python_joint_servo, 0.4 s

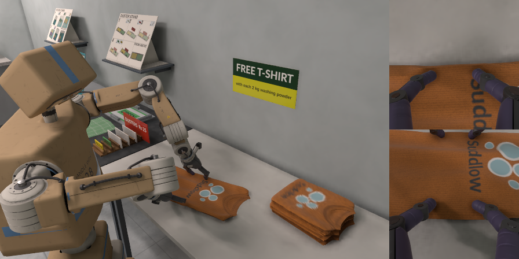R joints 91 -10 -123 103 -28 -50 -131, 365 113 819, 51 54 -66, 73 -69 0, 52, tips 0 -35 146, 0 34 147. L joints 105 3 -131 89 -69 -8 -49, 481 234 822, 33 34 -88, 73 -69 0, 52, tips 0 35 146, 0 -34 146. Torso joints 452. Base. Camera 322 -848 1579, 12 89 -44, 99 -16 -5
right.servo_j([1.589, -0.171, -2.146, 1.805, -0.492, -0.870, -2.291])
right.gripper.move(0.052)
right.move_thumb(0.000, -0.035, 0.146)
right.move_index(0.000, 0.034, 0.147)
left.servo_j([1.836, 0.056, -2.290, 1.548, -1.196, -0.133, -0.850])
left.gripper.move(0.052)
left.move_thumb(0.000, 0.035, 0.146)
left.move_index(0.000, -0.034, 0.146)
torso.move(0.452)
base.move(0.000, 0.000, 0.000)

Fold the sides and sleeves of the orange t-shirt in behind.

right.servo_j([1.541, -0.139, -2.116, 1.797, -0.485, -0.883, -2.363])
left.servo_j([1.827, 0.053, -2.295, 1.541, -1.190, -0.138, -0.852])
base.move(0.000, 0.000, -0.001)
